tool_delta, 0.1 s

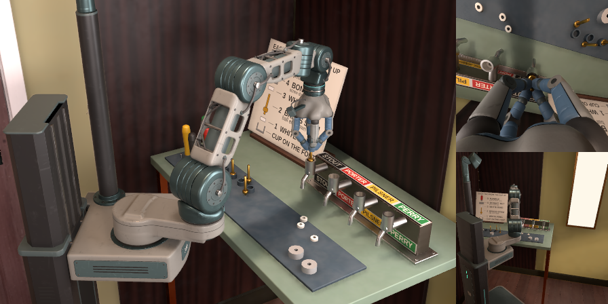R 220 838 1636, 0 100 0, -1 0 100, 3, tips 0 -11 157, 11 0 157, 0 11 157, -11 0 157. Base. Camera 1011, -1 46 89, 100 2 0

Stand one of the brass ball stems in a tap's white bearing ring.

R500500505500500500497t500507497i488500494m501489494r512500493 B500500500
